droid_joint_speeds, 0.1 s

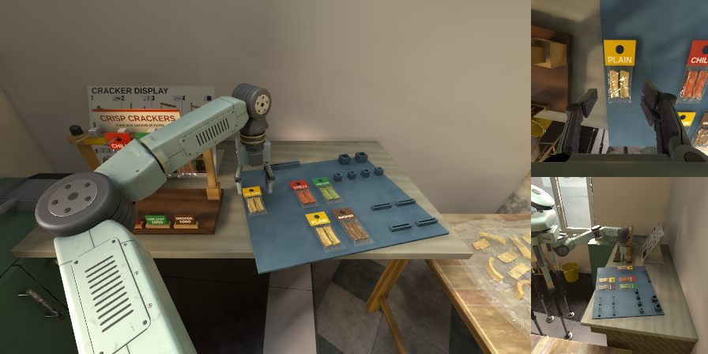R joints -27 103 78 90 77 101 -58, 732 -176 84, 0 0 -100, -13 -99 0, 71. Torso joints 607. Base. Head -20 36. Camera 238 -30 492, 76 -28 -59, -34 -94 0

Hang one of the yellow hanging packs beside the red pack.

[0.02, -0.04, 0.05, -0.01, 0.02, -0.01, 0.00, 0.41, 0.000, 0.000, 0.000, 0.00, 0.00, 0.00]
